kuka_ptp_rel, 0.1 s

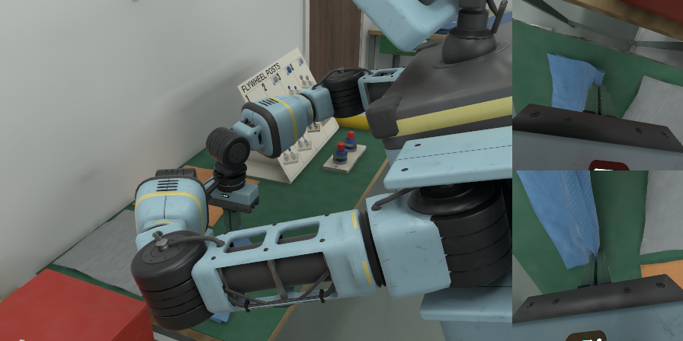R joints 97 21 -92 82 77 -81 -29, 529 -94 51, 1 -1 -100, 100 2 1, 2. L joints 93 21 -86 81 -107 85 -29, 532 91 50, 1 0 -100, 100 1 1, 2. Torso joints 455. Base. Camera 15 775 721, 41 -79 -46, -90 -44 -4

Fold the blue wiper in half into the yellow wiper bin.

R: PTP_REL {A1 0.77, A2 1.36, A3 0.33, A4 3.93, A5 -0.49, A6 -0.99, A7 2.58}
R: GRIP(3.1)
L: PTP_REL {A1 0.67, A2 1.19, A3 0.30, A4 3.49, A5 -0.10, A6 0.84, A7 2.08}
L: GRIP(3.0)
